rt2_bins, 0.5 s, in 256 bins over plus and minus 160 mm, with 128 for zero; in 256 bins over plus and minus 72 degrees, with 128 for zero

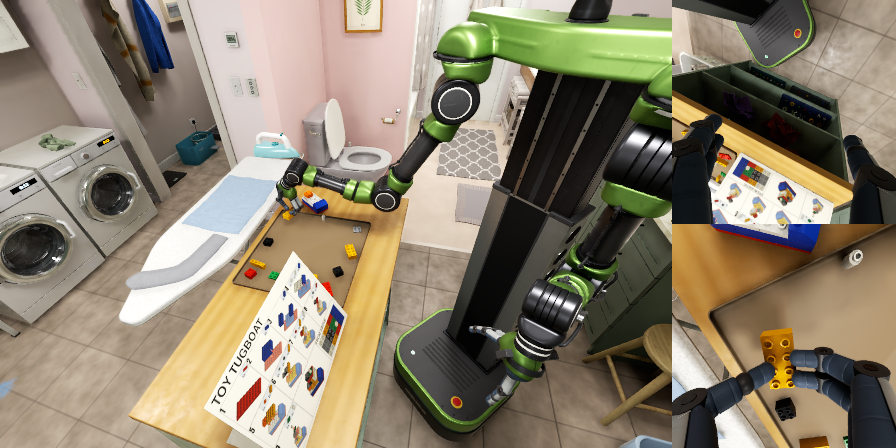R 439 -677 81, 2 -2 -100, -39 92 -3, 14, tips 0 -17 130, 12 14 131, -12 14 131. L 360 211 164, 4 -40 -92, 56 77 -31, 126, tips 0 75 145, 12 -74 147, -12 -74 147. Base. Camera 787 325 880, -37 -66 -65, -84 54 -6

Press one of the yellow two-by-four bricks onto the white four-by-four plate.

0 53 88 130 128 128 107 255 128 128 128 128 128 128 128 128 128 128 128 128 128 128 128 0 128 128 128 128 128 128 128 128 128 128 128 128
